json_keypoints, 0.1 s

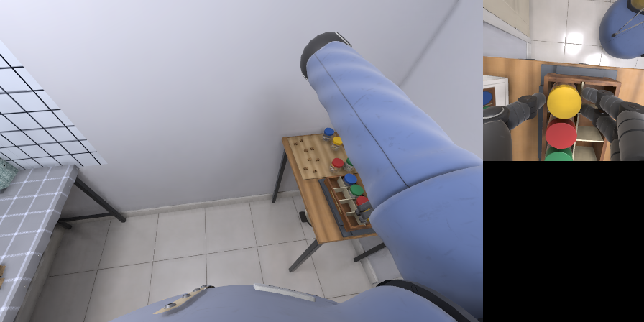R 464 -555 84, 1 0 -100, -13 99 0, 57, tips 0 -41 176, 15 39 178, -15 39 178. Base. Camera 133 -8 893, 61 -1 -79, -2 -100 0
{"arm": {"points": [463.7, -555.5, 203.9, 469.5, -593.3, 83.8, 459.4, -516.8, 84.0], "thumb": [0.0, -40.7, 176.5], "index": [15.2, 38.9, 177.9], "middle": [-15.2, 39.0, 178.4]}, "base": [0.0, 0.0, 0.000]}

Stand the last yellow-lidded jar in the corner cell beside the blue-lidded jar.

{"arm": {"points": [463.7, -555.4, 206.3, 469.5, -593.3, 86.2, 459.4, -516.6, 86.4], "thumb": [0.0, -41.0, 176.5], "index": [15.2, 38.7, 177.9], "middle": [-15.2, 39.3, 178.4]}, "base": [0.0, 0.1, 0.000]}
